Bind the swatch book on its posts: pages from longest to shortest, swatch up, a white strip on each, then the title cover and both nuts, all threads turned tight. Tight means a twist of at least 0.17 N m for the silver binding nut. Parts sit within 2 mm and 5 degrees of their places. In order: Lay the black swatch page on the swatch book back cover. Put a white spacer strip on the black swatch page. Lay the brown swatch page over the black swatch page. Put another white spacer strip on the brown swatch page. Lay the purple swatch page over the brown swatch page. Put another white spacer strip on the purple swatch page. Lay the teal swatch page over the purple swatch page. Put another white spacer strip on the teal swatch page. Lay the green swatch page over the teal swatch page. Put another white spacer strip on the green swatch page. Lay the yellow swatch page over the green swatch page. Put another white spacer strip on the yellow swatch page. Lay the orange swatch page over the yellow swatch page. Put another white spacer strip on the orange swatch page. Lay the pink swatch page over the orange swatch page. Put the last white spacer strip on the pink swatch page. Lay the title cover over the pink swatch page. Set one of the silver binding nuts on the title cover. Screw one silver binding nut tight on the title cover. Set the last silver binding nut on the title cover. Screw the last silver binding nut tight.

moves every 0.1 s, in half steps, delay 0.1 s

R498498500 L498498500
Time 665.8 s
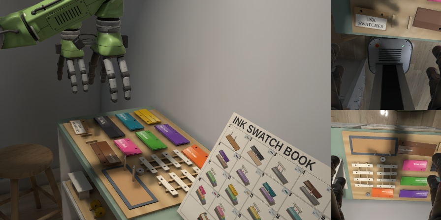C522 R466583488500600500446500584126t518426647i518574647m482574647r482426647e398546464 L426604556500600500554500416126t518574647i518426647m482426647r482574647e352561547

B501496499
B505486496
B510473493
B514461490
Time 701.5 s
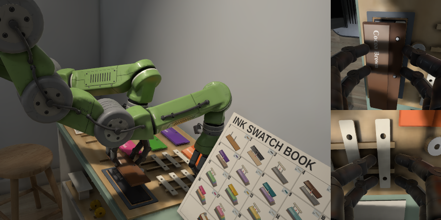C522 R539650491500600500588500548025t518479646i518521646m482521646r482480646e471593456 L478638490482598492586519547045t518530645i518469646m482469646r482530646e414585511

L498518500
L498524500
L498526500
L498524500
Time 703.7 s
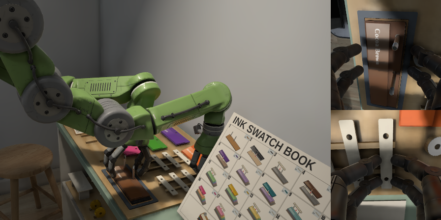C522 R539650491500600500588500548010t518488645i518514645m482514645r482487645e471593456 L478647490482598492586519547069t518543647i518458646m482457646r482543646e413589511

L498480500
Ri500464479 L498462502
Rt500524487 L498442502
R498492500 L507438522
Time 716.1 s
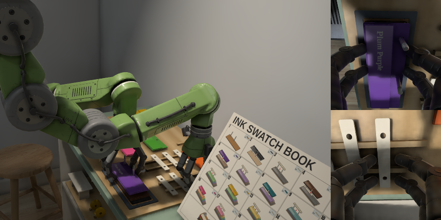C522 R530650486500600500588500548025t518479647i518521646m482520646r482480647e462599451 L476648489500600500588500547052t518534647i518466647m482466646r482534646e403598511

hold
L498500500
hold
hold
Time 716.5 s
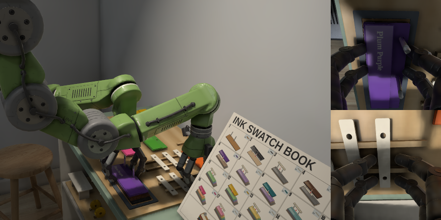C522 R530650486500600500588500548025t518479647i518521646m482520646r482480647e462599451 L476649490500600500588500547052t518534647i518466646m482466646r482534646e403598511

Rt500503500i500498500m500498500r500503500 Lt500489498i500516497m500516497r500485497
Rt500505500i500496500m500495500r500505500 Lt500496499i500506499m500505499r500495499
Rt500505500 Lt500501500i500499500m500499500r500501500
Rt500505500i500495500m500495500r500505500 Lt500501500i500499500m500499500r500501500
Ri500495500m500495500r500504500 Lt500502500i500498500m500498500r500501500
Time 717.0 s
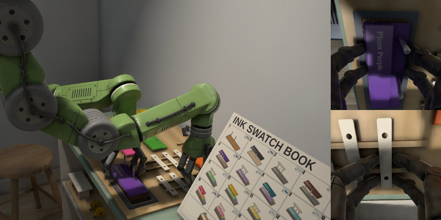C522 R530650486500600500588500548016t518485647i518517646m482516647r482484647e462599451 L476649490500600500588500547056t518536647i518464647m482464646r482536646e403598511

Lt500502500i500498500m500498500r500502500
Rt500510496i500486494m500485494r500514494 Lt500506500i500495500m500495500r500505500
Rt500519490i500474486m500473485r500527485 Li500495500m500495500r500506500
Rt500522488i500470483m500470482r500531482
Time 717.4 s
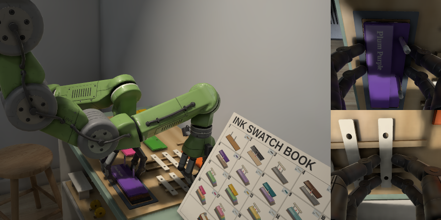C522 R530650486500600500588500548011t518487646i518514646m482514646r482486646e462599451 L476649490500600500588500547065t518541647i518460647m482460647r482540646e403598511

Rt500520490i500474486m500473485r500528485
Rt500521489i500471484m500470483r500531483 L498496500
Rt500523488i500468482m500468482r500533481 L498486500
L498472500
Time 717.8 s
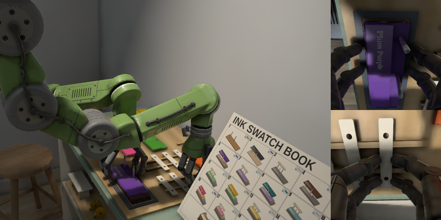C522 R530650486500600500588500548010t518488646i518514646m482513646r482487646e462599451 L476648490500600500588500547067t518542647i518458647m482458646r482542646e403597511

R498488500 L498452500
R494478502 L496438506
R484464501 L495438532
R468456501 L494450562
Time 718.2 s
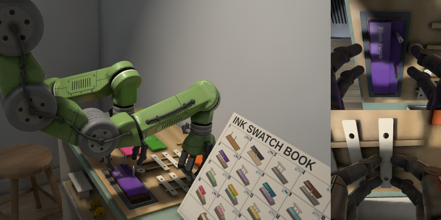C522 R529646486500600500588500548010t518488646i518514646m482513646r482487646e462598451 L476637492501600500588499547068t518542647i518458647m482458646r482542646e403593512

R444456504 L493470588
R420462505 L492490600
R408466504 L490504606
R408470504 L490508606
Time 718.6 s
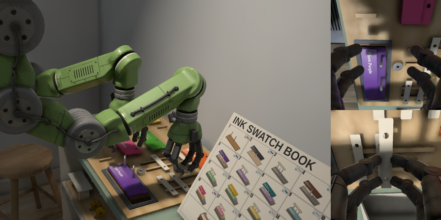C522 R515638487501600500588499548010t518488646i518514646m482513646r482487646e452598448 L475633511501600499588500547068t518542647i518458647m482458646r482542646e400591517

R408476504 L492510604
R406480504500500502500 L492512604
R406488502t500522488i500469483m500469482r500532482 L492512606
R408496502 L492512604
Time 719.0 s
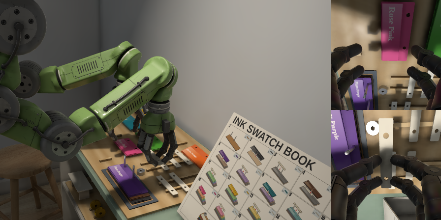C522 R496634488501600500588499548010t518488646i518514646m482513646r482487646e439598442 L473636533500600499588500547068t518542647i518458647m482458646r482542646e399591522

R422506503 L492510604
R440512502 L492510604
R464514501t500523488i500468482m500468482r500533481 L492510604
R484514501t500523487m500468481 L492510604
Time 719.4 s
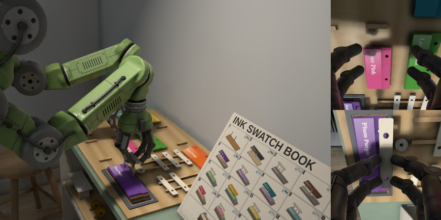C522 R483635488501600500588499548010t518488646i518514646m482513646r482487646e432600438 L472638555500600499588500547068t518542647i518458647m482458646r482542646e402591528

R494510500 L492512604
L494510604
Ri500467481m500467481r500533480 L492510602
L492508598
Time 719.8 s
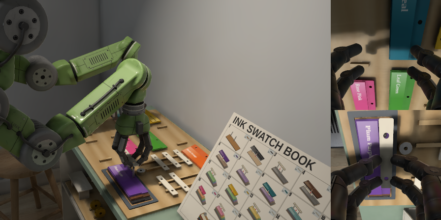C522 R483637488500600500588500548010t518488646i518514646m482513646r482487646e432601437 L471641577500600499588500547068t518542647i518458647m482458646r482542646e406589536

Rt500524487i500466480m500466480r500534479 L493508586
L495506566
L496504544
L497500526
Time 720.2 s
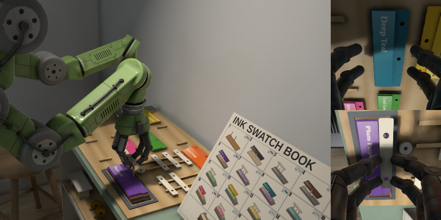C522 R483637489500600500588500548010t518488646i518514646m482513646r482487646e432601437 L470642592500600499588500547068t518542647i518458647m482458646r482542646e410588544

L498498510
hold
hold
hold
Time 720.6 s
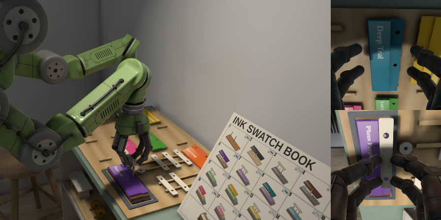C522 R483637488500600500588500548010t518488646i518514646m482513646r482487646e432601437 L470642593500600500588500547068t518542647i518458647m482458646r482542646e410588544

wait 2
R500500498 L500498496
hold
L500498498
hold
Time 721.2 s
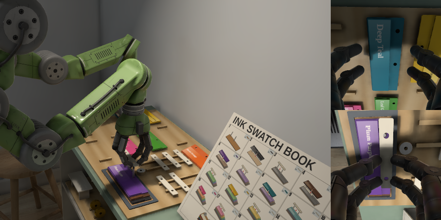C522 R483637488500600500588500548010t518488646i518514646m482513646r482487646e432601437 L470642593500600500588500547068t518542647i518458647m482458646r482542646e410588544

hold
R498502498500496500500
R498504496
R498504496500496500500
R498504498e498498498
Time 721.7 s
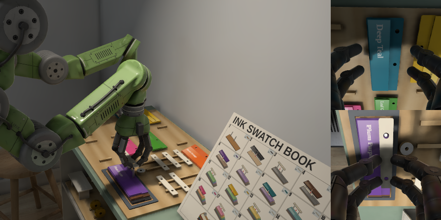C522 R483638488500600500587500550010t518488646i518514646m482513646r482487646e431601437 L470642593500600500588500547068t518542647i518458647m482458646r482542646e410588544

R498506500e498496498
R498506500e498498498
Re498500498
hold
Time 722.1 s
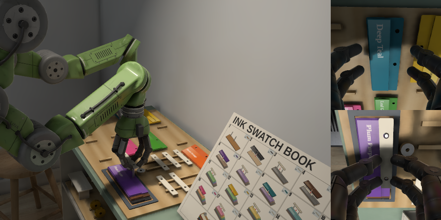C522 R483639488500600500586500550010t518488646i518514646m482513646r482487646e431601437 L470642593500600500588500547068t518542647i518458647m482458646r482542646e410587544

hold
hold
R500502498 L498508498e502514500
R500504498 L496516498
R500508498500502500500 L496524498500498500500
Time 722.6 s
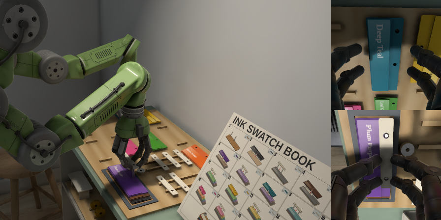C522 R483639488500600500586500550010t518488646i518514646m482513646r482487646e431602437 L470644593500600500588500547068t518542647i518458647m482458646r482542646e410590544

R498510498 L498524500
R498516498 L498524500
R498518500 L498518500
R500518500 L498512498
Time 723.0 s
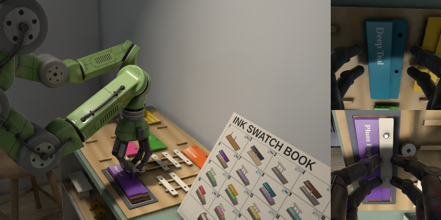C522 R483642488500600500587500550010t518488646i518514646m482513646r482487646e431604436 L470649593500600500588500548068t518542647i518458647m482458646r482542646e410591544

R498516498 L500506498
R498512498 L500502498
R498508498
hold
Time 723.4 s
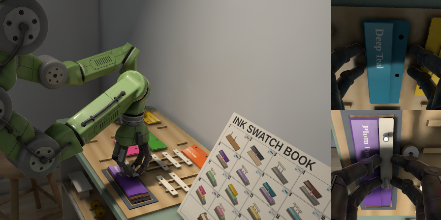C522 R483645488500600500587500550010t518488646i518514646m482513646r482487646e430605436 L470650593500600500588500548068t518542647i518458647m482458646r482542646e410592544

hold
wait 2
Rt500512494i500481492m500482492r500518492
Rt500501500i500499500m500499500r500501500
Rt500499500i500501500m500501500r500499500
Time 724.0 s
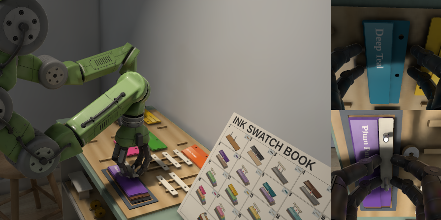C522 R483646488500600500587500550012t518487646i518515646m482514646r482486646e430605436 L470650593500600500588500548068t518542647i518458647m482458646r482542646e410592544

Rt500499500i500501500m500501500r500499500
Rt500498499i500501499m500501499r500499499
Rt500498499i500502499m500502499r500498499
Rt500496500i500504500m500503500r500496500
Rt500498500i500503500m500503500r500497500
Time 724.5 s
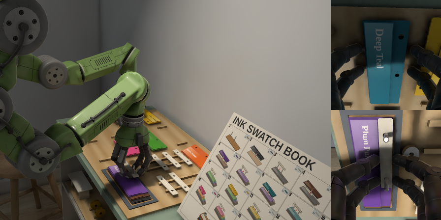C522 R483646488500600500587500550017t518484645i518517645m482517646r482484645e430605436 L470650593500600500588500548068t518542647i518458647m482458646r482542646e410592544

Rt500497501r500497501
Ri500501501m500502501
R500492498t500498501r500498501
R500480498
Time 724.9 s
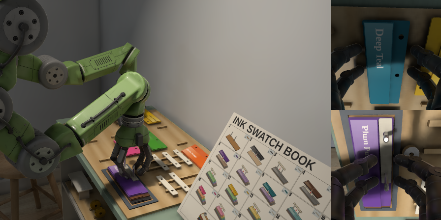C522 R483645488500600500587500550024t518481646i518520646m482520646r482480646e430605436 L470650593500600500588500548068t518542647i518458647m482458646r482542646e410592544

R500460500t500499500
R504442504t500499500
R523442521
R552460546
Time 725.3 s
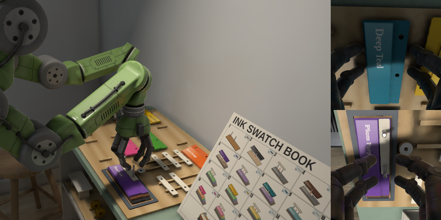C522 R485635490500600500587500550025t518479647i518520647m482520647r482480647e433599439 L470650593500600500588500548068t518542647i518458647m482458646r482542646e410592544

R572488563
R577514567500502500500
R568530559
R550538544
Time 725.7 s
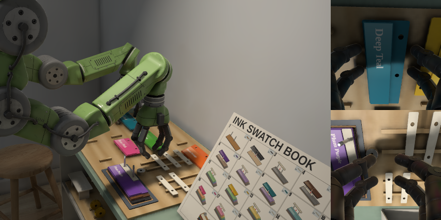C522 R500637503499600499587502549025t518479647i518520647m482520647r482480647e447598452 L470650593500600500588500548068t518542647i518457647m482458646r482542646e410592544

R533534529
R519524517
R510512508
hold
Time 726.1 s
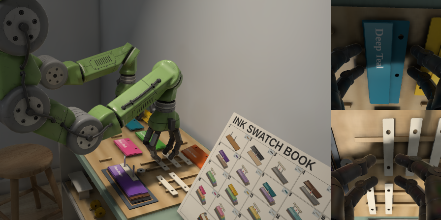C522 R505642507499600499587501549025t518479647i518520647m482520647r482480647e452600456 L470650593500600500588500548068t518542647i518458647m482458646r482542646e410592544

hold
hold
R498508498
R498518498
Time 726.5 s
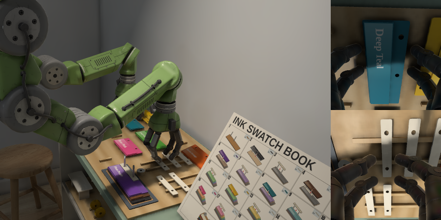C522 R505643508500600500587500549025t518479647i518520647m482520647r482480647e451601456 L470650593500600500588500548068t518542647i518458647m482458646r482542646e410592544

R500526498500502498500
R500526498
R498524498
R498518498502500500500
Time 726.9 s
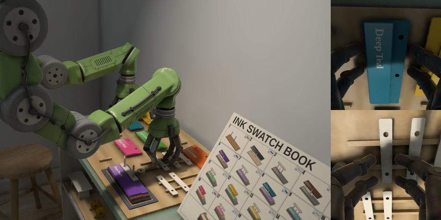C522 R505648508500600499588500548025t518479647i518520647m482520647r482480647e451603456 L470650593500600500588500548068t518542647i518458647m482458646r482542646e410592544

R498512498
R498506498
R500502498
hold
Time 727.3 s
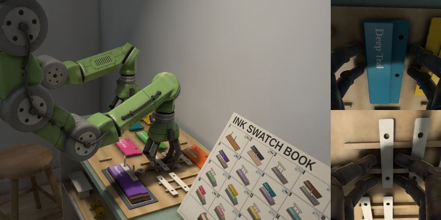C522 R505650508500600500588500548025t518479647i518520647m482520647r482479647e450604455 L470650593500600500588500548068t518542647i518458647m482458646r482542646e410592544

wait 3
Rt500503500i500497500m500497500r500503500 Lt500497500i500503500m500503500r500497500
Rt500505500i500495500m500495500r500505500 Lt500491500i500508500m500508500r500491500
Rt500505500i500495500m500495500 Lt500488500i500512500m500512500r500488500
Rt500505500i500495500m500495500r500506500 Lt500488500i500512500m500512500r500488500
Rt500504500i500496500m500496500r500506500 Lt500499500i500501500m500501500r500496500
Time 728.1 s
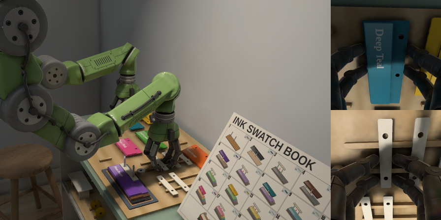C522 R505650507500600500588500548015t518484647i518516647m482516647r482482647e450604455 L470650593500600500588500548054t518534647i518464647m482464647r482535647e410592544

Rt500505498i500491497m500492497r500510497 Lt500495498i500509498m500508498r500493498
Rt500515493i500477489m500478489r500524489 Lt500489497i500517496m500517496r500485496
Rt500523487i500466480m500468481r500534480 Lt500485496i500523495m500523495r500479495
Rt500521489i500469483m500471484r500530484 Li500521495
